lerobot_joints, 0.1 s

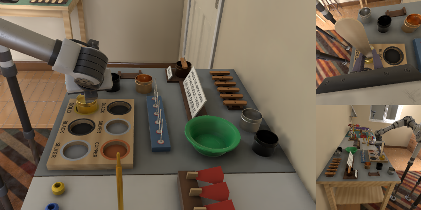R joints 99 105 -114 112 -37 75 67, 500 -184 98, -18 69 -70, 97 25 -1, 23. Torso joints 661. Base. Camera 647 -869 529, 6 82 -57, 100 -5 5
{"j1.pos": 98.6, "j2.pos": 104.7, "j3.pos": -114.2, "j4.pos": 112.0, "j5.pos": -37.1, "j6.pos": 75.1, "j7.pos": 66.5, "grip.pos": 21, "t1.pos": 660.5, "forward.pos": 0.0, "left.pos": 0.0, "turn_left.pos": 0.0}

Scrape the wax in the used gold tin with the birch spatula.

{"j1.pos": 93.7, "j2.pos": 104.1, "j3.pos": -114.0, "j4.pos": 109.8, "j5.pos": -39.3, "j6.pos": 80.1, "j7.pos": 61.7, "grip.pos": 0, "t1.pos": 660.4, "forward.pos": 0.0, "left.pos": -0.1, "turn_left.pos": 0.0}
